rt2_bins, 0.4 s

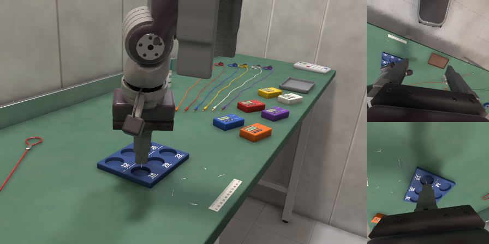R 563 -186 43, 12 -25 -96, 90 44 0, 0. L 414 -3 270, 0 0 -100, 0 100 0, 94. Camera 339 320 330, 27 -89 -37, -95 -31 7

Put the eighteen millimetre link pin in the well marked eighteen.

0 128 128 125 128 128 128 255 128 128 128 128 128 128 0
